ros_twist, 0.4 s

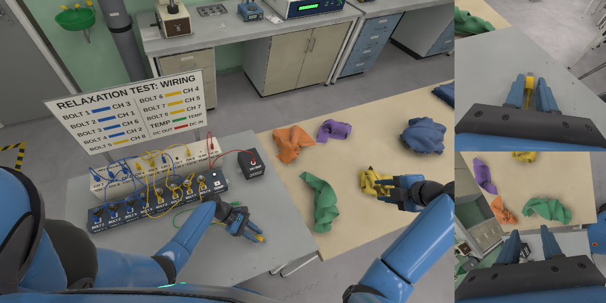R 527 -376 1125, 47 21 -86, -80 -31 -51, 40. L 365 -31 875, -18 -84 -52, -98 20 0, 26. Base. Head 15 54. Camera 102 18 1755, 57 15 -81, 25 -97 0

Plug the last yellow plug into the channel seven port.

right_twist: {linear: {x: 0.000, y: 0.000, z: 0.000}, angular: {x: 0.00, y: 0.00, z: 0.00}}
right_gripper: {position: 0.040}
left_twist: {linear: {x: -0.003, y: -0.012, z: -0.009}, angular: {x: 0.00, y: 0.00, z: 0.00}}
left_gripper: {position: 0.000}
cmd_vel: {linear: {x: 0.000, y: 0.000}, angular: {z: 0.000}}
head: {pan: 0.00, tilt: 0.00}
